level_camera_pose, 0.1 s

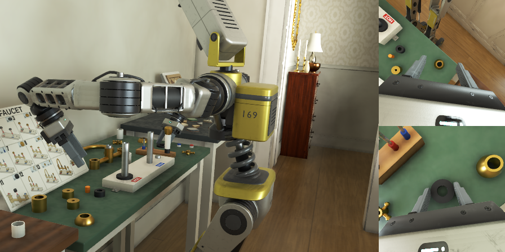R -100 486 1897, -43 83 -36, -65 0 76, 57. L -272 318 1037, 55 83 10, 18 0 -98, 74. Base. Camera 502, 1 20 98, 100 -6 0
R475621724457583464435500576057 L432579509555583510518500402074 B500500500

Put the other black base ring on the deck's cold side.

R475621724457583464435500576017
